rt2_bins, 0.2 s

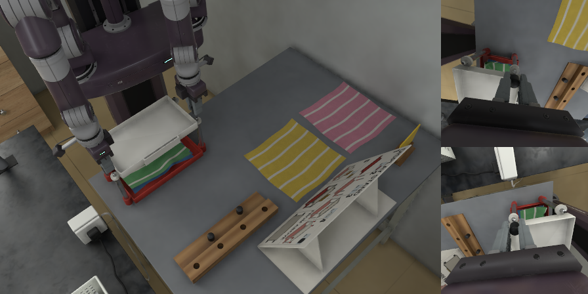R 294 -243 222, 0 0 -100, -99 -12 0, 21. L 256 77 222, 0 0 -100, 99 13 0, 20. Base. Camera 1040 -252 1122, -54 27 -80, 54 84 -8

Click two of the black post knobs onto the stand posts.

0 129 129 121 128 128 128 255 128 129 122 128 128 128 255 128 128 128
